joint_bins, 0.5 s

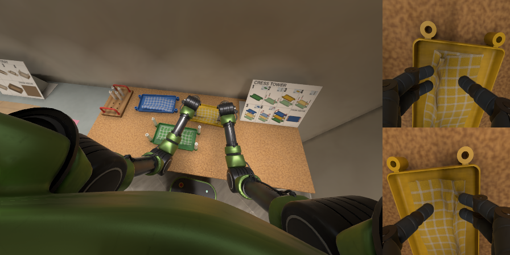R joints -18 13 90 -17 -58 -157, 624 -81 74, 13 0 -99, -99 3 -13, 34, tips 0 -26 146, 12 25 147, -12 25 146. L joints -14 12 92 -14 -57 -162, 626 109 73, 14 0 -99, 99 2 14, 34, tips 0 26 146, 12 -25 147, -12 -25 147. Torso joints 709. Base. Camera 97 14 845, 45 10 -89, 22 -97 0

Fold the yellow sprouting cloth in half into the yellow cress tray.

129 129 126 128 129 128 65 128 130 128 128 126 128 128 126 128 128 130 126 128 127 128 64 128 126 128 128 130 128 128 130 128 128 128 128 128
